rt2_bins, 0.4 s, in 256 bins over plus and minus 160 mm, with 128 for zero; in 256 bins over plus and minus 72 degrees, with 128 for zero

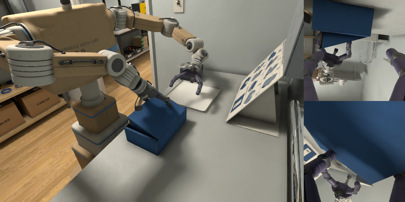R 437 48 95, 20 58 -79, -97 0 -25, 72, tips 0 -40 146, 0 49 147. L 479 183 115, 9 -94 -32, 98 15 -15, 110, tips 0 64 146, 0 -63 147. Base. Camera 799 -472 525, -52 66 -54, 81 57 -8

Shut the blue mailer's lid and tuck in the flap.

0 128 128 127 128 127 128 138 128 126 128 128 131 128 128 129 129 128 129 129 36 128 125 128 128 129 128 128 128 128
